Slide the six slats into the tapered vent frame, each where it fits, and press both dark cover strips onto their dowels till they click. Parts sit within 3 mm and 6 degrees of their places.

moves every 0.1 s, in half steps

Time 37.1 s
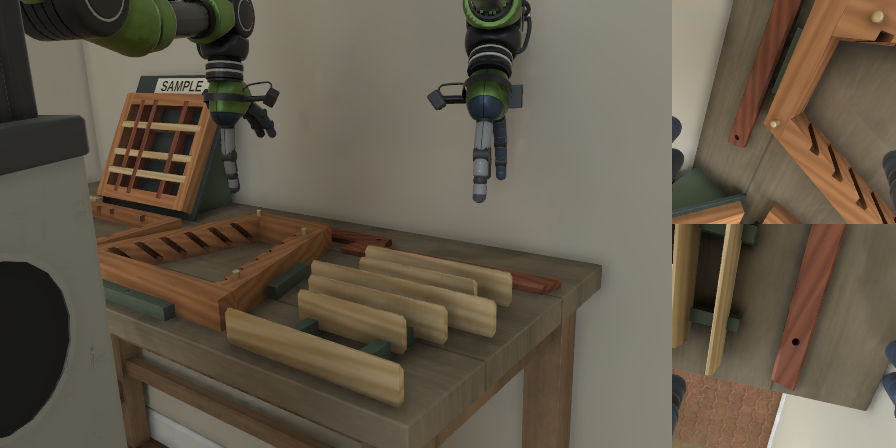C515 R552548478500600500535500594126t500425646i512574647m488574647e533462417 L462543532517588545469548418126t500575645i512426647m488426647e428481440

R498496494 L499498496
R498490492e502486506 L499492498
R498476492e501472504 L499478498e502474506
R498458492e500462500 L499458498e502456506
R498440492e500450500 L499442496e502444506
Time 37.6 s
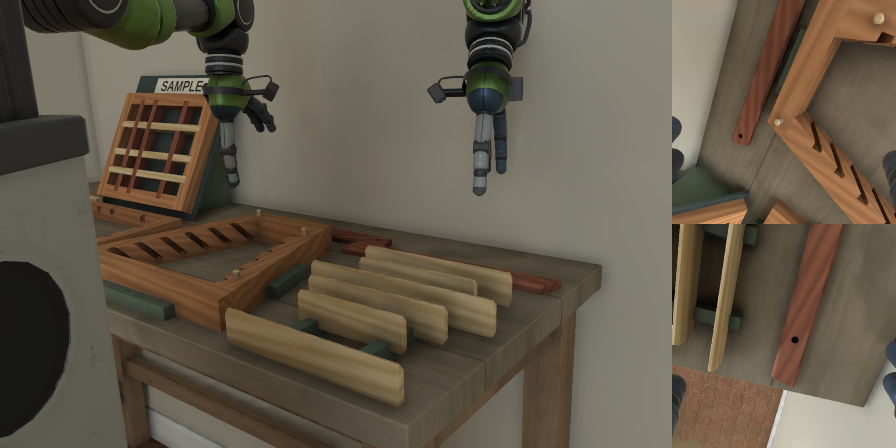C515 R552544479500600500535500594126t500425646i512574647m488574647e533459417 L462540532517588545469548418126t500575645i512426647m488426647e428479440

R498432492e501438502 L499434496e502438506
R498436492e501434504 L499438496e502434506
R498450494e503430510 L499452496e502440508
Re503446510
R498484494
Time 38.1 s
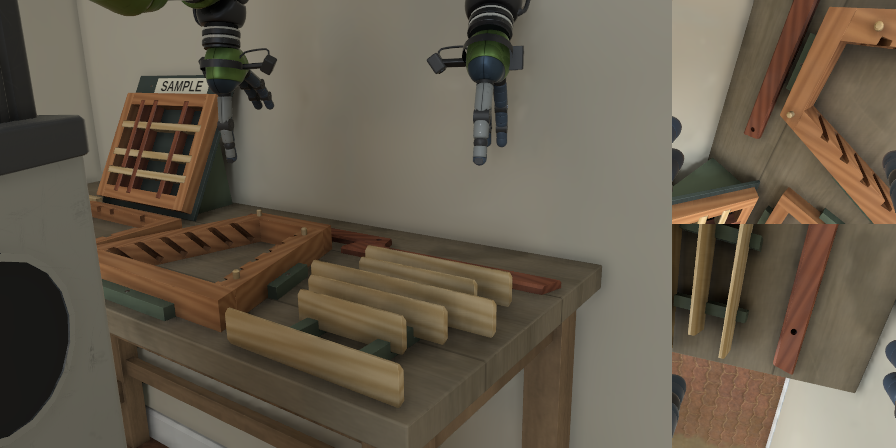C515 R552535478500600500535500594126t500425646i512574647m488574647e533449417 L462531531517588545469548418126t500575645i512426647m488426647e428469440

hold
hold
hold
hold
R515482508508502498500t500502500i500498500m500498500 L523498486504514499500
R537466524517506495500t500511500i500489500m500489500 L548498472506530498500
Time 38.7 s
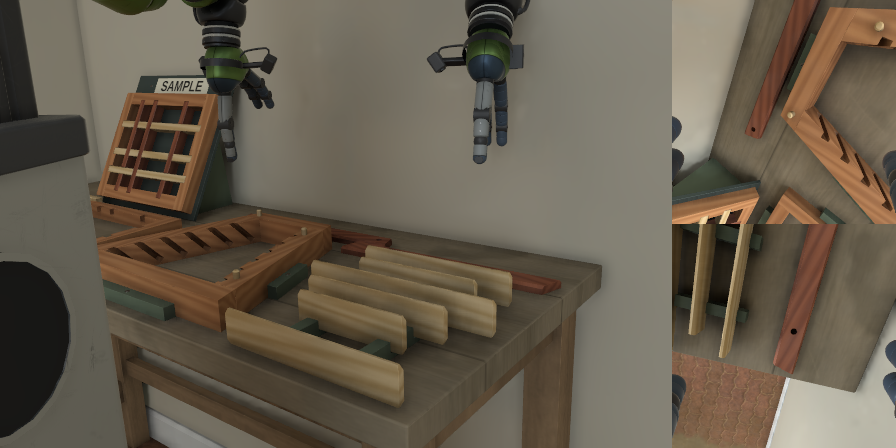C515 R553534479500600500535500594126t500425646i512573647m488573647e533448417 L463530531517588545468548418126t500575645i512426647m488426647e428468439

R574444542532510488500t500512500i500488500m500488500 L585500450512556498500
R604430545543514484500t500511499i500489499m500489499 L612500431515574500500
R626428527552516479500t500510499i500490499m500490499 L627500411516588499500
R630438494553518477500t500511500i500489500m500489500 L631500396517594501500
R618466448552518477500t500512500i500488500m500488500 L623500385517596501500
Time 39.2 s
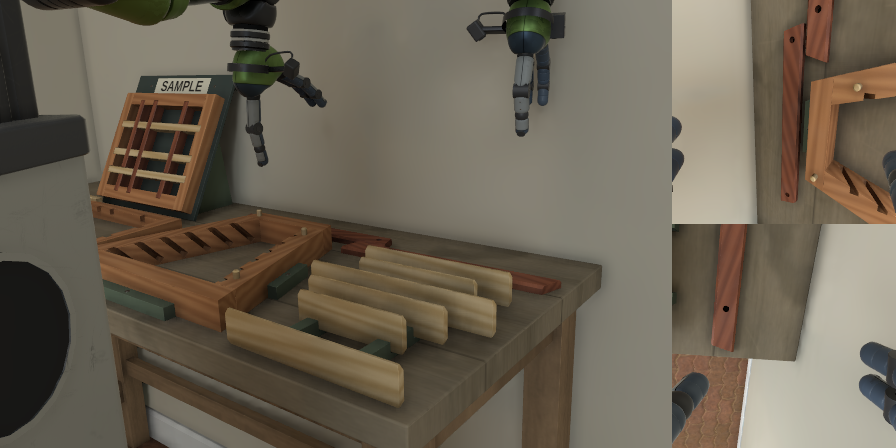C515 R572523487511596526542472586096t500443645i512556646m488556646e538459408 L483531519538584539436554445126t500575645i512426647m488426647e432474430

R596492405545516477500t500513500i500487500m500487500 L612500378518598503500
R565522368536514480500t500512500i500488500m500488500 L600500372516596505500
R534542344528512483500t500512500i500488500m500488500 L588500367517596507500
R505554331520510485500t500512500i500488500m500488500 L576498363518596509500
R482560325515508489500t500503500i500497500m500497500 L565498360518596511500
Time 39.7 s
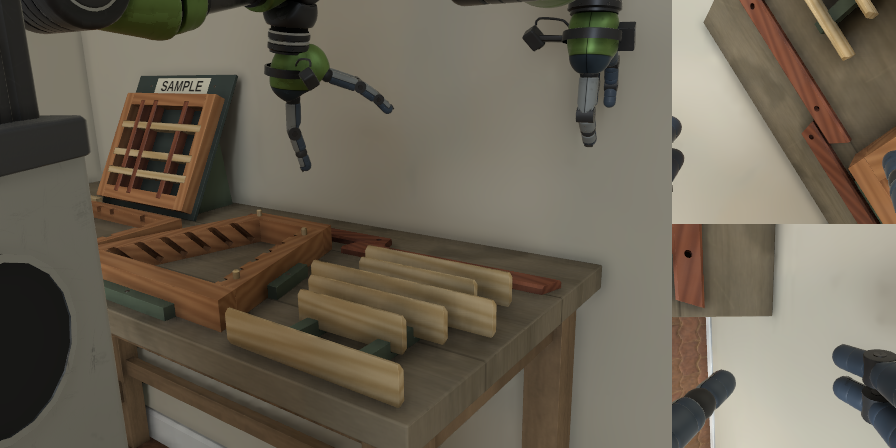C515 R585527465525585546544447572060t500461646i512538647m488538647e533482379 L504531495554582518416554501126t500575645i512426647m488426647e434480416

R462558327510506491500t500515497i500488498m500488498 L552498360517596514500
R448556330t500505500i500495500m500495500 L541500359517596515500
R436550331503504495500t500514497i500489498m500489498 L527500361518596517500
R428544334t500498501i500500501m500500501 L518500364521594519500
R419536337497504499500 L506498368521594521500
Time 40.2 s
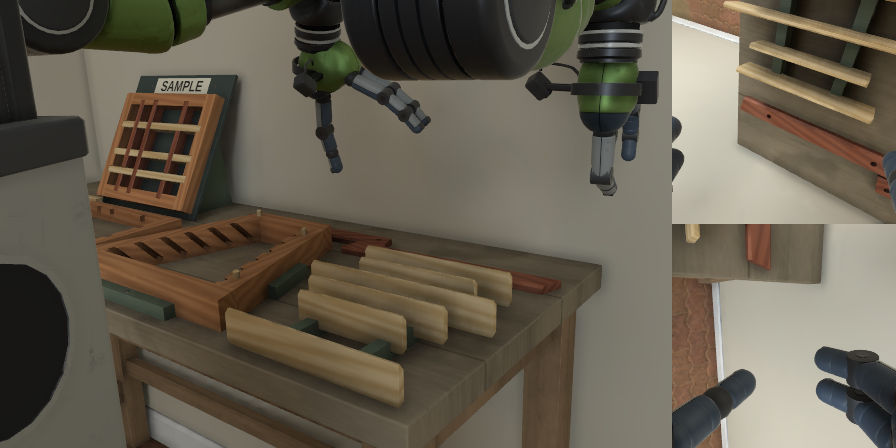C515 R578536435530582550544442569038t500473644i512528645m488528645e514492349 L512531470550587497427544553126t500575645i512426647m488426647e433485404

R414528343 L497496373522594522500
R419520364 L487494378524592524500
R432514391 L479490387524592524500
R455506432498500501500 L471488394527590525500
R476502464 L465484404527590527500
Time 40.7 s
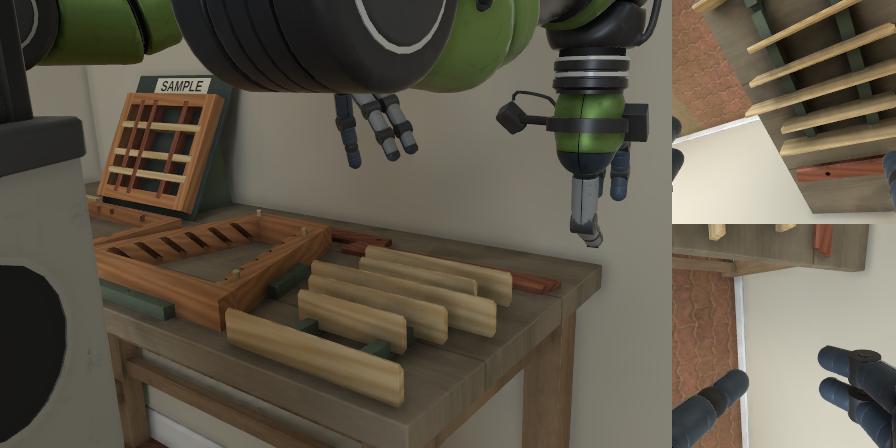C515 R564541408531582548545443569045t500468645i512530647m488530647e497491328 L511530446530594486468524592126t500575645i512426647m488426647e427489393

L460482412531588530500
L458478421531586530500
L459478436529574526500
L463480451524558522500
L476484470515538514500
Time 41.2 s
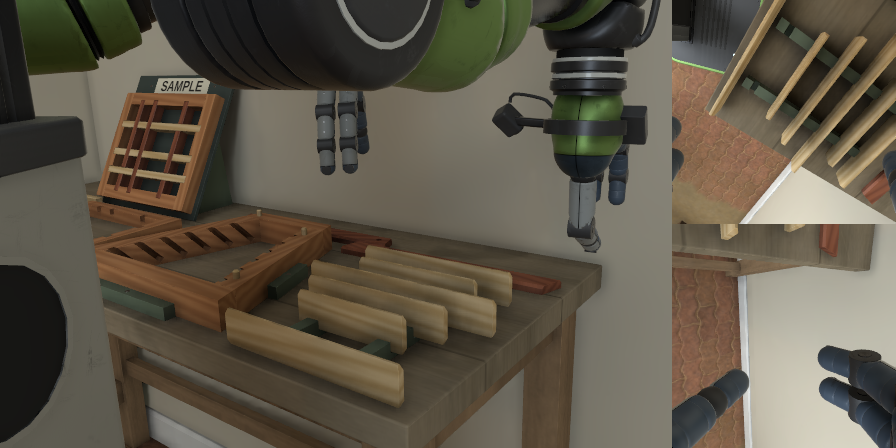C515 R563542405531582548545443569045t500468645i512530647m488530647e496491327 L503527430504600497524502597126t500575645i512426647m488426647e418492385

L486490483509520508500
L494496494
hold
hold
hold
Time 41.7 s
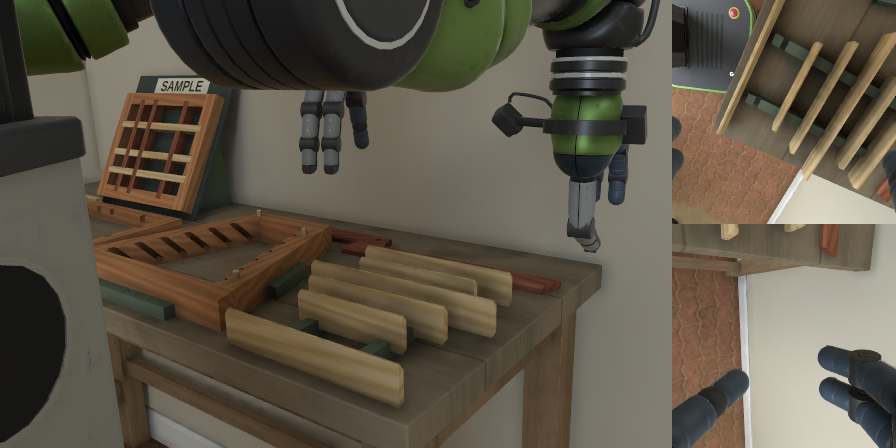C515 R562542405531582548545443569045t500468645i512530647m488530647e496491327 L501526428500600501532500595126t500575645i512426647m488426647e416492384

hold
hold
R497498497 L497498497
R495498497 L496498495
hold
L497498497
R497498497
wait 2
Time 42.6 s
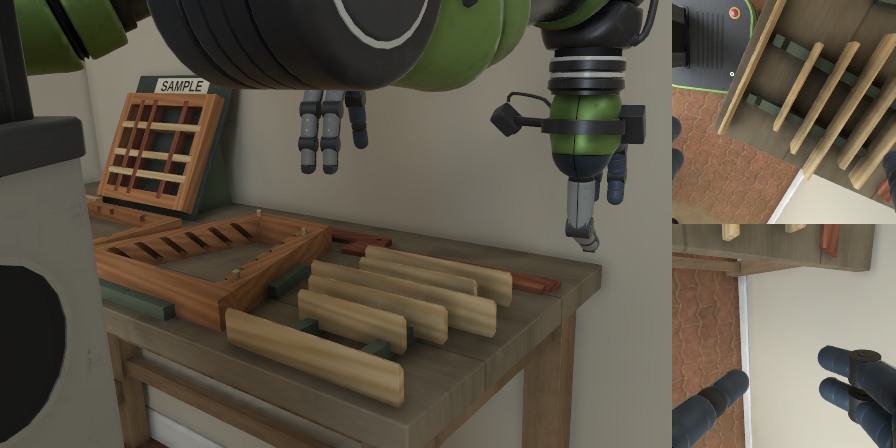C515 R562542405531582548545443569045t500468645i512530647m488530647e495491326 L501526428500600500532500595126t500575645i512426647m488426647e416492384

B501502500
B503506499
B506513498
B510520497
B513528497
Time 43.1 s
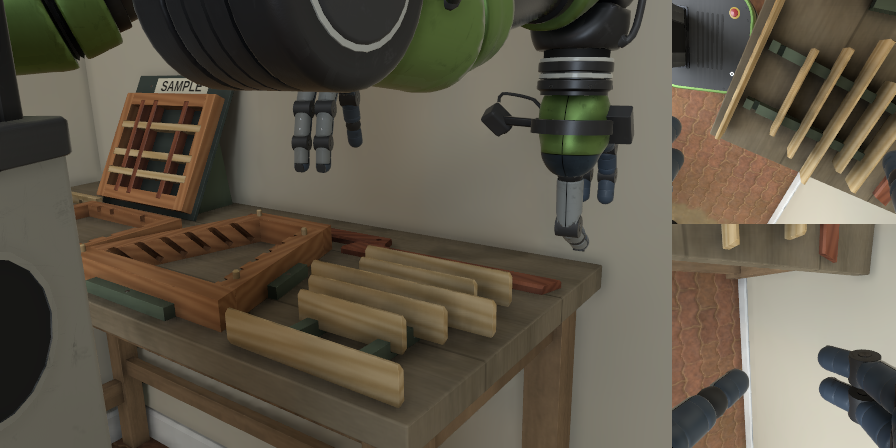C515 R559542408531582548545443569045t500468645i512530647m488530647e492490330 L498525431500600501533499595126t500575645i512426647m488426647e413492388

B516534496
B519540495
B523545493
B525551493
B527555493
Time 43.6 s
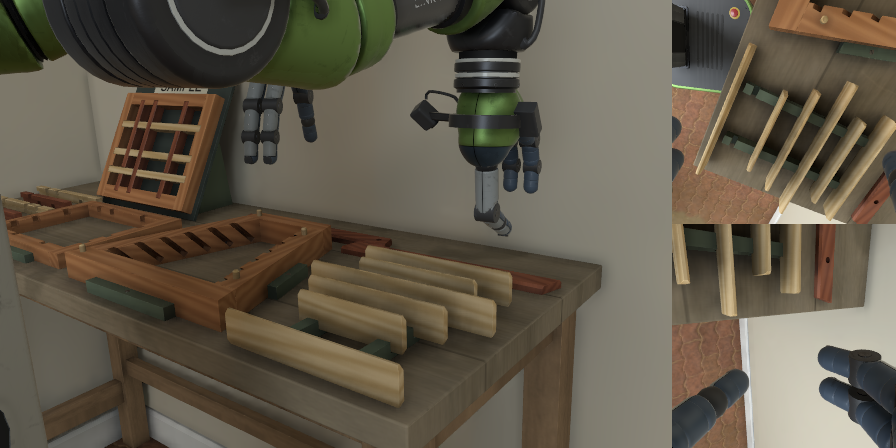C515 R544542423532582547547443568045t500468645i512530647m488530647e475490346 L483525448500600501534499594126t500575645i512426647m488426647e397492406

B528559492
B530562491
B531565491
B532567492
B533568491
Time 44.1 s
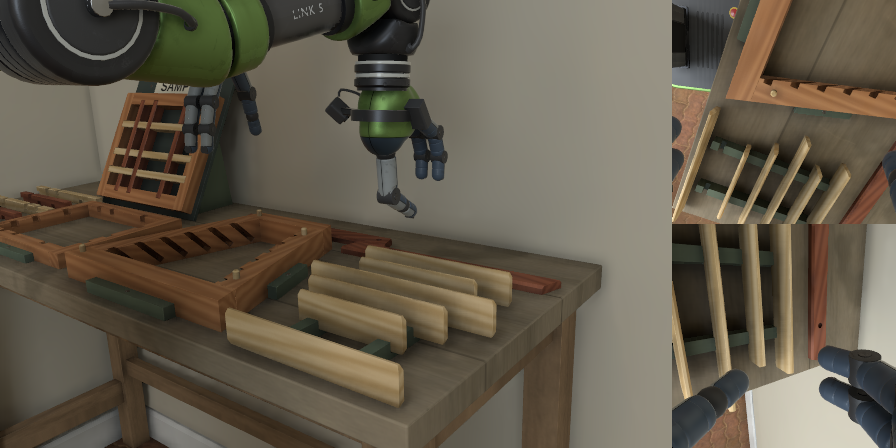C515 R521542447533582546549443566045t500468645i512530647m488530647e450491372 L461525473500600501537500593126t500575645i512426647m488426647e374492434

B533567491
B533566491
B532565491
B531564491
B529561492
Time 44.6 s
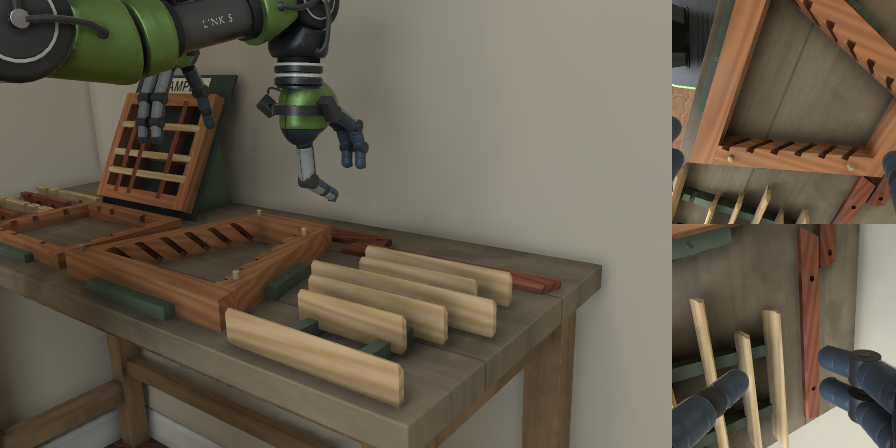C515 R499542473535582545551443565045t500468645i512530647m488530647e425491400 L440526501500600500540500592126t500575645i512426647m488426647e351492464

B527557493
B525552493
B523548493
B521542494
B518536495
